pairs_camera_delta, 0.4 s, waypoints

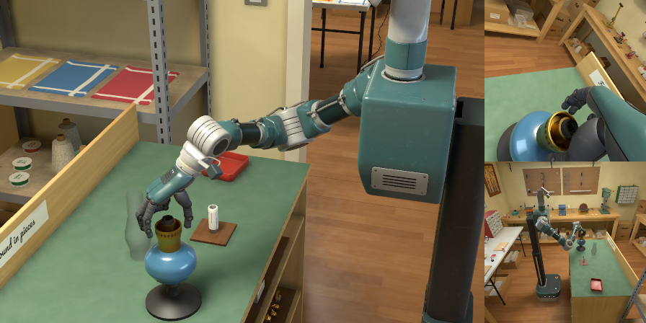R -163 142 1532, 1 87 49, -95 16 -27, 71, tips 15 4 124, 24 89 125, 6 90 126, -10 40 66, -22 39 59. Base. Camera 1084, -1 -87 -49

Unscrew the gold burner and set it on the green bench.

position x=+0 y=+0 z=+0 rotation rx=+0.3 ry=+0.1 rz=+0.0 grip=-16 thumb thumb_x=+0 thumb_y=+7 thumb_z=+0 index index_x=+0 index_y=-11 index_z=+0 middle middle_x=+0 middle_y=-9 middle_z=+0 ring ring_x=+0 ring_y=+0 ring_z=+0 little little_x=+0 little_y=+0 little_z=+0 | base forward=+0 left=-1 turn_left=+0.0
